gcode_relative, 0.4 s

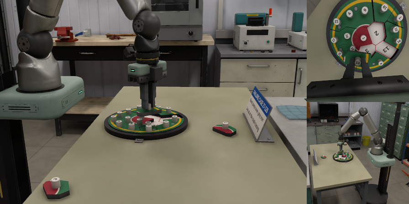R 455 -170 82, 0 0 -100, 60 80 0, 16. Base. Camera 599 -1070 354, -14 95 -28, 99 14 -2

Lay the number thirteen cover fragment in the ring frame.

G91 G1 X48.0 Y67.3 Z-11.7 A0.0 B-0.3 C-15.1 S0.1
